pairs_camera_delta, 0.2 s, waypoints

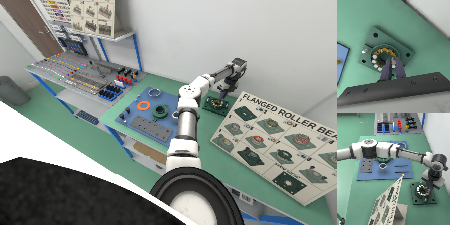R 364 -103 765, 0 65 76, 95 -24 21, 12. Base. Head 26 50. Camera 1438, 0 -64 -77

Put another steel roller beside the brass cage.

position x=+0 y=+0 z=+1 rotation rx=+0.1 ry=+0.1 rz=+0.0 grip=-4 | base forward=+0 left=+0 turn_left=+0.0 | head pan=-0.1 tilt=+0.0
